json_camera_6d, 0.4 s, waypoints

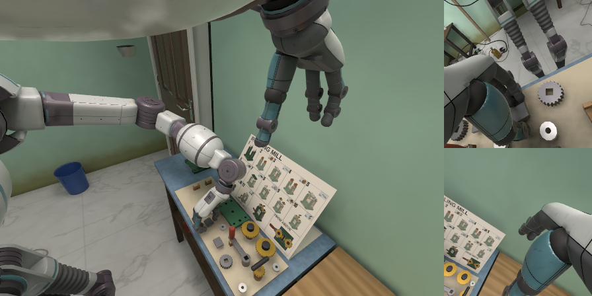R 122 -40 336, 1 83 56, 83 -32 45, 119, tips 21 -14 152, 30 130 154, 6 130 155. L -54 295 799, 5 81 58, 78 -40 48, 39, tips 21 -28 153, 33 -87 154, 9 -88 155. Camera 721, -1 -83 -56
{"right": {"position": [0.122, -0.040, 0.336], "rotation": [-0.554, -0.456, 0.697, 0.832, -0.317, 0.454], "gripper": 0.119, "thumb": [0.021, -0.014, 0.152], "index": [0.030, 0.130, 0.154], "middle": [0.006, 0.130, 0.155]}, "left": {"position": [-0.054, 0.295, 0.799], "rotation": [-0.622, -0.432, 0.653, 0.781, -0.397, 0.482], "gripper": 0.039, "thumb": [0.021, -0.028, 0.153], "index": [0.033, -0.087, 0.154], "middle": [0.009, -0.088, 0.155]}}

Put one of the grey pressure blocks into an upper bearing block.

{"right": {"position": [0.123, -0.040, 0.337], "rotation": [-0.553, -0.458, 0.695, 0.833, -0.314, 0.456], "gripper": 0.119, "thumb": [0.021, -0.014, 0.152], "index": [0.030, 0.130, 0.154], "middle": [0.006, 0.130, 0.155]}, "left": {"position": [-0.054, 0.295, 0.799], "rotation": [-0.622, -0.432, 0.654, 0.782, -0.398, 0.481], "gripper": 0.029, "thumb": [0.021, -0.034, 0.153], "index": [0.033, -0.084, 0.154], "middle": [0.009, -0.082, 0.155]}}
